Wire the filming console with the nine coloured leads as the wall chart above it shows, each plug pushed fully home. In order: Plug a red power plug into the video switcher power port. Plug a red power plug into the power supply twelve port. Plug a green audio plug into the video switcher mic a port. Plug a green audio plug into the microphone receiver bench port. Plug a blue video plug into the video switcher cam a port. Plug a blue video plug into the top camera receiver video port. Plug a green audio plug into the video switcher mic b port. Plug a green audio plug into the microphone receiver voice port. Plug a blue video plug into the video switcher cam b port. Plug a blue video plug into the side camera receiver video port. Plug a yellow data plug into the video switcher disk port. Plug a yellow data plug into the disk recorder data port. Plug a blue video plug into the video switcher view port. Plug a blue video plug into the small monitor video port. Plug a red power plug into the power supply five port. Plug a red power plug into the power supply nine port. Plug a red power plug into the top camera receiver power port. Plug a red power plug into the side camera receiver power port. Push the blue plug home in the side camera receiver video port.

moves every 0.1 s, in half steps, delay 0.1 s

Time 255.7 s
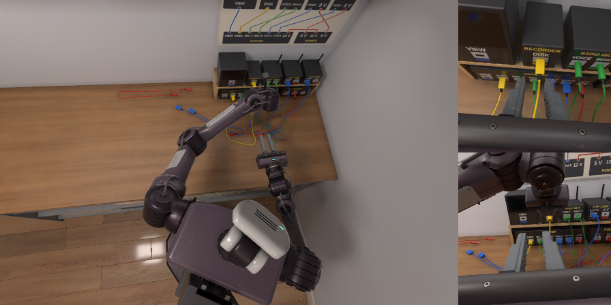C570 R559719351481508598598500519020e605750222 L554735413492570571599500512026e484722336

L439502413500498500500
L424516430
L411524448500496500500
L404532466498488501500e446546458
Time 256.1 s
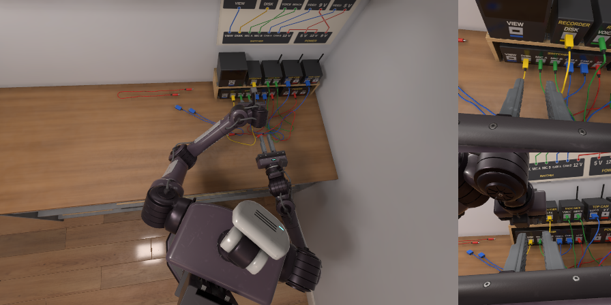C570 R559719351481508598598500519020e605750222 L538738397492570571599499513029e473738325

L405534476498476501500e454532468
L408534484498468501500e456520476
L413532487498466501500e458512482
L414532489500464500500e460510485
